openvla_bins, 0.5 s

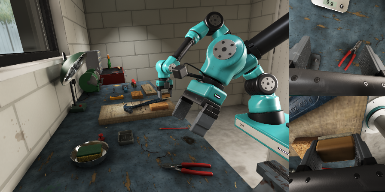R 135 -3 1145, 8 96 25, 96 -14 25, 59. L 112 65 450, -48 87 10, -24 -24 94, 94. Camera 441, -8 -95 -29

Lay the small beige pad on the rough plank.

133 137 144 128 147 133 93 128 128 128 128 128 128 255
